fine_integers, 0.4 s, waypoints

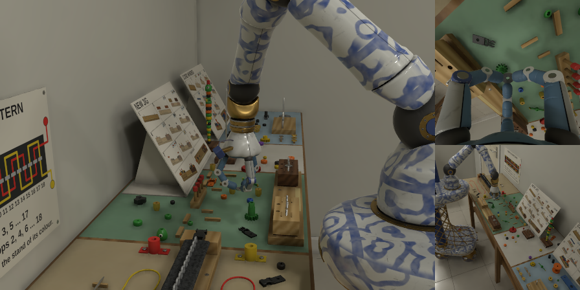R 403 -257 83, 1 0 -100, 50 -87 1, 16, tips 0 -16 132, 15 9 133, -12 7 132. Base. Camera 294 818 503, 15 -95 -27, -99 -15 -1
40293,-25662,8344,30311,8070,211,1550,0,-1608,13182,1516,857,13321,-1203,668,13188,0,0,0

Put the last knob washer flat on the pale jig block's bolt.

30006,-21652,10703,30375,8096,59,49,0,-1371,13021,1019,549,12979,-915,539,13013,4,11,1
